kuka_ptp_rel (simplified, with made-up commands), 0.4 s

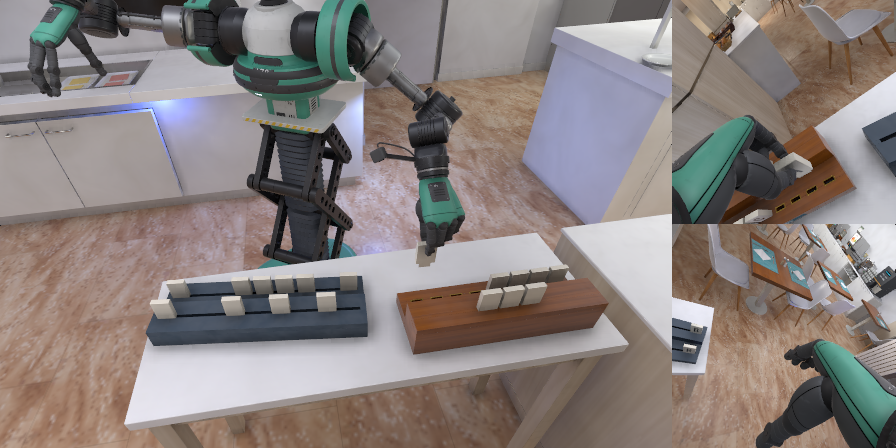R joints 109 62 -74 113 -99 92 -130, 462 -221 466, 0 0 -100, 100 0 0, 96, tips 15 -12 123, 21 106 124, 4 106 125, -13 107 122, -28 104 102. L joints -15 50 32 112 38 -76 28, 409 532 196, 4 1 -100, -85 -52 -4, 1, tips 15 -36 124, 16 -58 125, 7 -45 62, -10 -43 56, -22 -42 51. Torso joints 339. Base. Camera 985 608 731, -69 -33 -64, -40 92 -4

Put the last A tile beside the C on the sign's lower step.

L: PTP_REL {A1 -5.57, A2 -4.71, A3 10.29, A4 -9.38, A5 5.00, A6 8.03, A7 -14.48}
L: GRIP(0.0)
